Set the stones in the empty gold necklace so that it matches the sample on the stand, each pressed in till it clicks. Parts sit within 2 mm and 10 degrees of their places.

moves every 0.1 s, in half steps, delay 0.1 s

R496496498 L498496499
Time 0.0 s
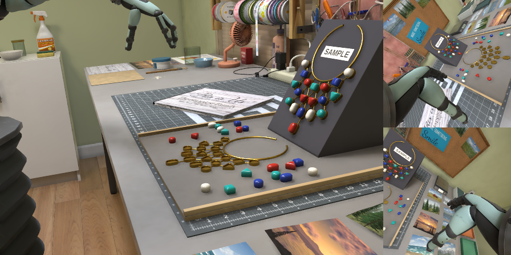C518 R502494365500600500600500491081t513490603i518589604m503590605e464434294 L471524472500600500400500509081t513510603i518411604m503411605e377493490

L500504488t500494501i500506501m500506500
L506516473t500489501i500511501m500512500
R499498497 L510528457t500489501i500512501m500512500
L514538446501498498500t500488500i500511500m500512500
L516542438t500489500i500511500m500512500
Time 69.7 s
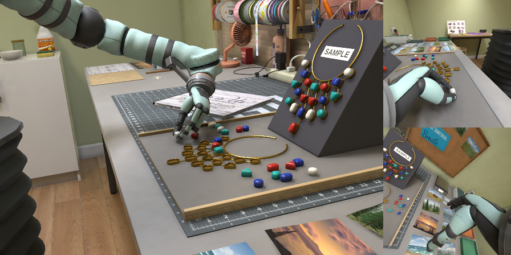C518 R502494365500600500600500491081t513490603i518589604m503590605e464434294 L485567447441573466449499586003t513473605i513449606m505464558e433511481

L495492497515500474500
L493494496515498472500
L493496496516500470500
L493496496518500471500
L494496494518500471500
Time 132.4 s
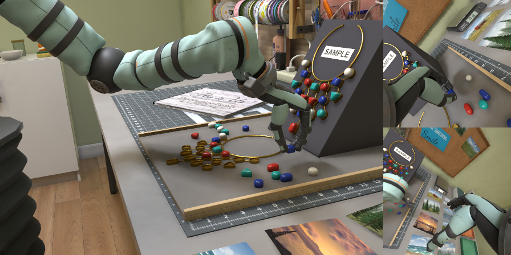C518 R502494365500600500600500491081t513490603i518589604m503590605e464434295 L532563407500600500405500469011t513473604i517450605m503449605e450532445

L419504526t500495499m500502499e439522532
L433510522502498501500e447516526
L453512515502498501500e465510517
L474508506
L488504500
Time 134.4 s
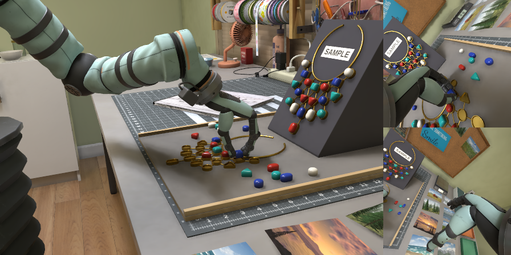C518 R502494365500600500600500491081t513490603i518589604m503590605e464434295 L512568414500600500402500479011t513473604i517450605m503449605e434535458

hold
hold
Lt500497499i500502500m500501500
L498496499t500499500i500501500
Lt500501500i500499500m500499500
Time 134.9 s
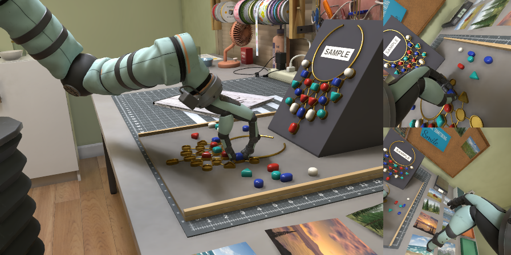C518 R502494365500600500600500491081t513490603i518589604m503590605e464434295 L512569414500600500402500478011t513473604i517450605m503449605e434535458

L498494499t500501500m500499500
Lt500502500i500498500m500498500
L498494499t500503500i500497500m500497500
L499490497
L499488497500498500500t500501500i500498500
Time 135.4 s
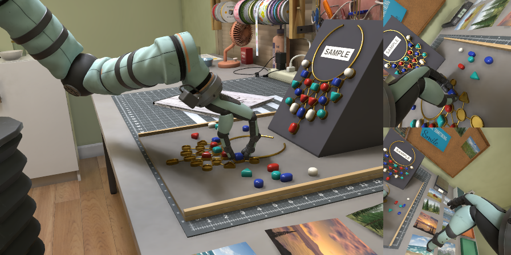C518 R502494365500600500600500491081t513490603i518589604m503590605e464434295 L512568414500600500402500478015t512475605i517447606m503447605e434535458

L497492501500486500500m500499500
L497494501501474498500i500499500
L496496498501480498500
L496496498
hold
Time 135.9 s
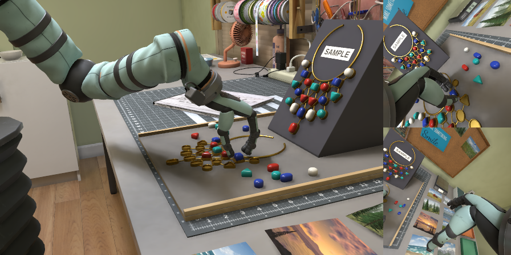C518 R502494365500600500600500491081t513490603i518589604m503590605e464434295 L512567414500600500406500466019t512476605i517445606m503445605e434538454

hold
Lt500496500i500504500m500503500
Lt500494500i500506500m500505500
Li500506500
L498498499t500495500i500506500m500505500
Lt500495500i500506500m500505500
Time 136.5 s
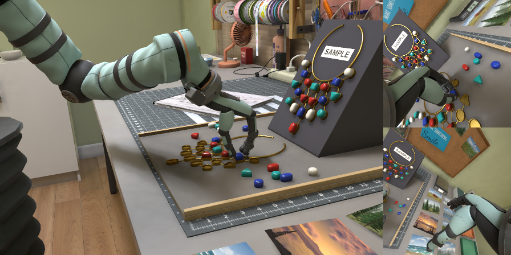C518 R502494365500600500600500491081t513490603i518589604m503590605e464434295 L512567415500600500406500466010t512472605i517450606m503449605e434538454

Lt500499500i500504500m500505500
Lt500498499i500503499m500501500
Lt501493498i500505498m500501499
Lt501491497m501501498
L496506498i500506498m501502499
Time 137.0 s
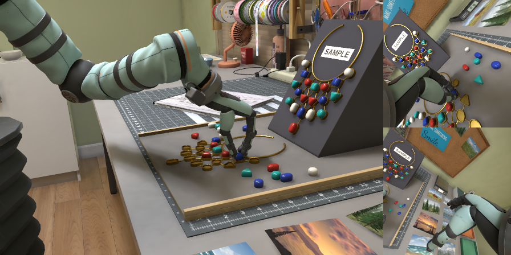C518 R502494365500600500600500491081t513490603i518589604m503590605e464434295 L512567415501600500406501466005t513470605i518453606m503452606e434538454

L498514499
L498520499m500503499
L498524499e502498505
L498526499
L498524499
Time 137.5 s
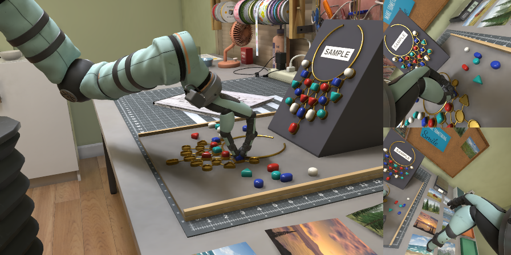C518 R501494365500600500600500491081t513490603i518589604m503590605e464434295 L512568414502600500406502466001t512468604i518456605m504452605e434537455

L496512500
L496500500
L497498501
hold
hold
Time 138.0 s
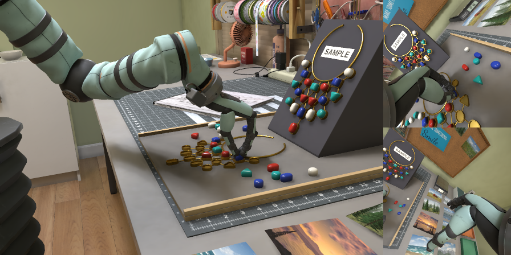C518 R502494365499600500600501491081t513490603i518589604m503590605e464435295 L513567414500600500406500466001t512468604i518456605m504453605e434538455

L496500498
hold
Lt501499499i499500499m500500499
L496498498t500506501i500493500m500495500
L498496499t500510501i500488500m500492500
L498494499t500511501i500488500m500492500
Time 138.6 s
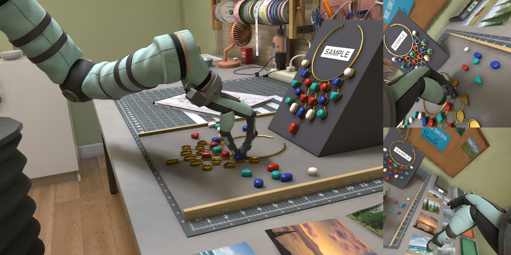C518 R502494365500600500600500491081t513490603i518589604m503590605e464434295 L512567414501600500406501466002t513468603i518454605m504451605e434538454

L498484499i500492500m500495500
L498474499i500497500
L503472495500506500500t500501500
L510472490500514500500
L521476482500522500500
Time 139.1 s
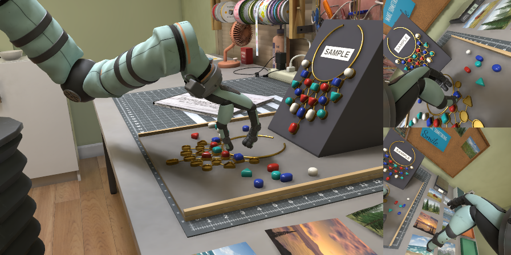C518 R502494365500600500600500491081t513490603i518589604m503590605e464434295 L513563414500600500405500467022t513478604i518443605m504443605e435537454

L531484476500530500500
L541486470500534500500
L546486466500534500500
L547490464500534500500
L547496464498534499500
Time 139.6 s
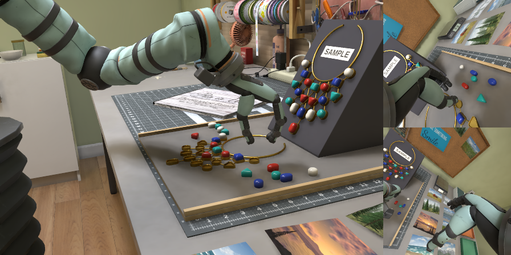C518 R502494365500600500600500491081t513490603i518589604m503590605e464434295 L523559408500600500400500495023t513478605i518443605m504443605e445531455

L547502464498534499500
L546506466500534500500
L540508469500534500500
L533506473498532499500
L522504480499524497500
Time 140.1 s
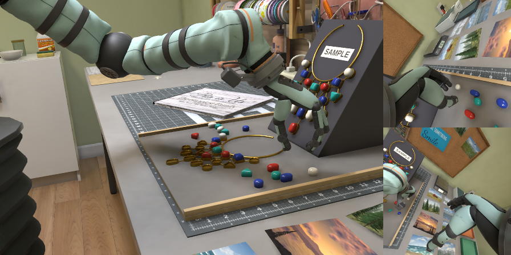C518 R502494365500600500600500491081t513490603i518589604m503590605e464434295 L536561398499600501404499527022t513478605i518443605m504443605e456525450

L513500489499516497500
L503500495500510500500
hold
L498498499
hold
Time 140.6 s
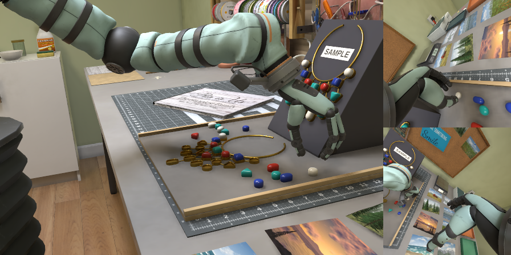C518 R502494365500600500600500491081t513490603i518589604m503590605e464434295 L540562396500600500409500541022t513478605i518443605m504443605e459523449

hold
L496520498
L496542498
L496532498
L496512498
L498502499
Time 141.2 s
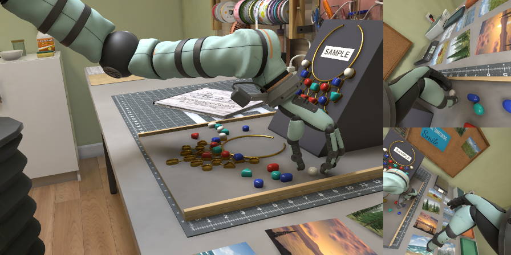C518 R502494365500600500600500491081t513490603i518589604m503590605e464434295 L540569396500600500409500541022t513478605i518443605m504443605e458525447

hold
hold
Lt500497500i500502500m500502500
L497496496t500495500i500504500m500505500
Lt500495500
Lt500495500i500504500m500505500
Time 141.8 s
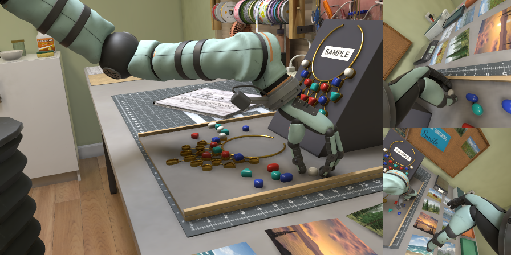C518 R502494365500600500600500491081t513490603i518589604m503590605e464434295 L540570395500600500409500541017t513475605i518445605m504446605e458525447

Lt500495500i500504500m500505500
Lt500495500i500504500m500505500
Lt500501500i500504500m500500499
Li500504500m500499499
Lt500496499i499500500m500502499
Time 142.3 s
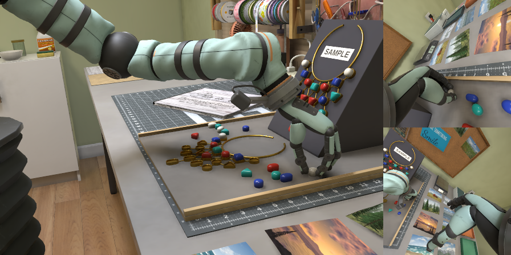C518 R502494365500600500600500491081t513490603i518589604m503590605e464434295 L540570395500600500409500541010t513473605i518450605m503450605e458525447

Lt500492498i500501499m500503500
Li500500499
L496494498i500502499
L498490499t500495499m500503499
L498482499
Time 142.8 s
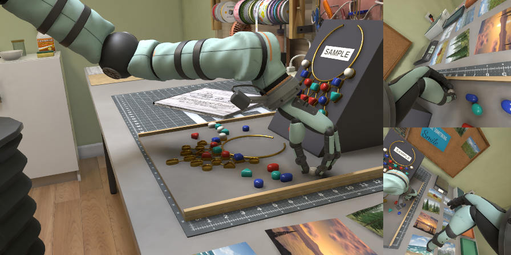C518 R502494365500600500600500491081t513490603i518589604m503590605e464434295 L539569395500600500409500541008t513471605i518450605m503449606e458525447

L496474500
L491472504500506500500
L483472511498514499500
L469478524500522500500
L454486534500530500500
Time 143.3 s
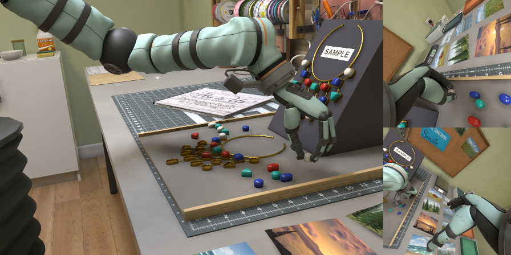C518 R502494365500600500600500491081t513490603i518589604m503590605e464434295 L537563397500600500412500547008t513471605i518450605m503450606e457523451

L442494543500534500500
L437500548500536500500m500504498
L444508544499536502500
L453512536501534503500
L466508525502528501500
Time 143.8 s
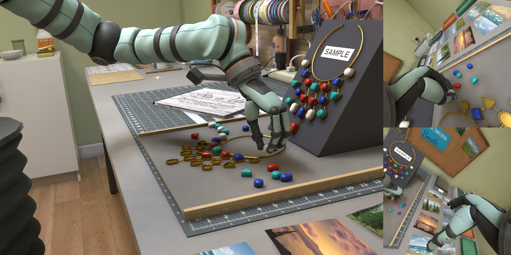C518 R502494365500600500600500491081t513490603i518589604m503590605e464434295 L522564409500600500432500573008t513471605i518450605m503450605e447520466

L478504515500518500500
L490502506499510502500
hold
L498498499
hold
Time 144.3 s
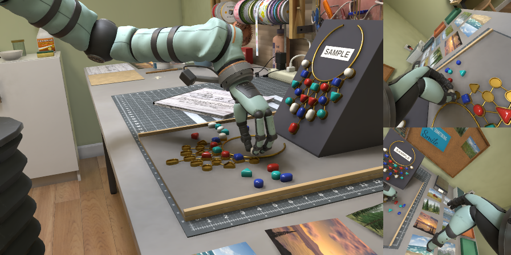C518 R502494365500600500600500491081t513490603i518589604m503590605e464434295 L518566412500600500441500581008t513471605i518450605m503450605e444519470

hold
hold
Lt498495499i500501500
hold
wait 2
L496506498
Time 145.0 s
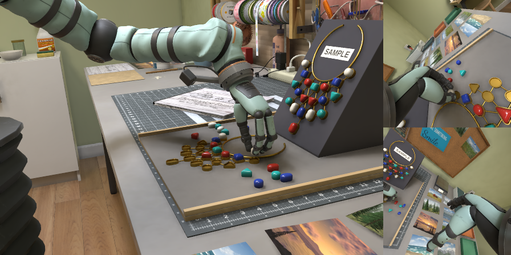C518 R502494365500600500600500491081t513490603i518589604m503590605e464434295 L518566412500600500441500581008t512471605i518450605m503450605e444519470

L496516500501500498500
L496514500
L496508498
hold
L498500499
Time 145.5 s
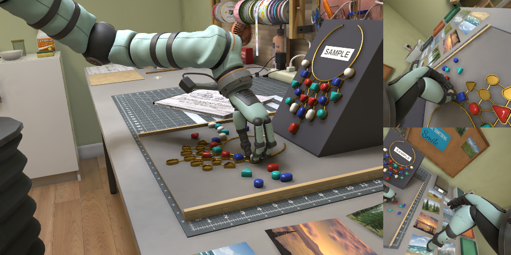C518 R502494365500600500600500491081t513490603i518589604m503590605e464434295 L518569412500600500441500581008t512471605i518450605m503450605e443520469

hold
hold
Lt500497499m500502500
L498498499t500499500i500499500m500500501
Lt500501500m500499500
L498496499t500502500i500498500m500498500
